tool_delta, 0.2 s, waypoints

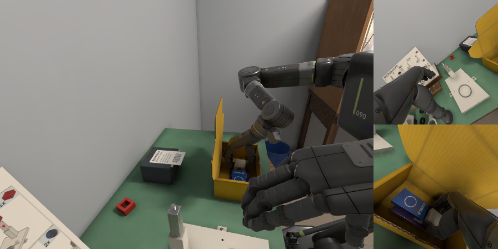R 156 439 535, 0 100 0, -96 0 26, 47, tips 14 13 125, 21 75 126, 4 74 126, -13 73 122, -27 71 110. L 124 215 152, -17 98 6, 93 18 -32, 96, tips 15 12 123, 21 -106 124, 4 -106 125, -13 -107 122, -28 -104 102. Base. Camera 471, -3 44 90, 100 7 0

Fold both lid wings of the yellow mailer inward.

R500500500500500500501t501503500i500503500m500504500r500506500l500509500 L500500500 B500500500
